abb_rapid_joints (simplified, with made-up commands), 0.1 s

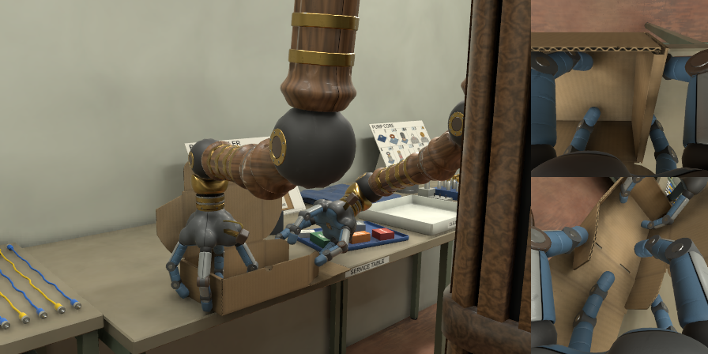R joints 13 4 6 63 58 -94 -29, 507 -131 52, 3 89 -45, 100 -2 2, 130, tips 0 -69 180, 41 0 181, 0 81 181, -24 0 179. L joints -87 -1 71 87 2 -86 -30, 512 123 20, 0 -1 -100, -69 72 -1, 102, tips 0 62 179, 62 1 179, -1 -60 179, -61 0 179. Torso joints 640. Base. Camera -329 709 442, 74 -65 -17, -66 -75 0
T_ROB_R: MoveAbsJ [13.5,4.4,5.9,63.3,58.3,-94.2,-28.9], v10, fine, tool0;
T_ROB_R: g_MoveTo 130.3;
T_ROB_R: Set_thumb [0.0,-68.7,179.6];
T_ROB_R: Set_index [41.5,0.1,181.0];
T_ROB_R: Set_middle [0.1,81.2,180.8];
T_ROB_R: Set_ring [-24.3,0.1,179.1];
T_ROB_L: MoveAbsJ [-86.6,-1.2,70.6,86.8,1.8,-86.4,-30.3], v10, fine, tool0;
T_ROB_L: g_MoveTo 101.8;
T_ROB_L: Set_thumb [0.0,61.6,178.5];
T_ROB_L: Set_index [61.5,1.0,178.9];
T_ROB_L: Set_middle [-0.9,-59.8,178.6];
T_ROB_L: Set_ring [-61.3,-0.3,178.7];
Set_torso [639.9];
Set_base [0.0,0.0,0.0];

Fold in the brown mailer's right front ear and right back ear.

T_ROB_R: MoveAbsJ [13.5,4.6,5.9,63.3,58.2,-94.3,-28.7], v20, fine, tool0;
T_ROB_R: g_MoveTo 109.7;
T_ROB_R: Set_thumb [0.0,-66.0,182.3];
T_ROB_R: Set_index [34.1,0.1,181.1];
T_ROB_R: Set_middle [-0.4,72.1,182.9];
T_ROB_R: Set_ring [-24.5,0.1,179.1];
T_ROB_L: MoveAbsJ [-86.7,0.6,70.8,84.2,-2.7,-85.0,-29.8], v150, fine, tool0;
T_ROB_L: g_MoveTo 114.9;
T_ROB_L: Set_index [62.2,-8.2,180.9];
T_ROB_L: Set_middle [6.0,-72.1,181.6];
T_ROB_L: Set_ring [-60.5,0.2,178.6];
Set_torso [638.4];
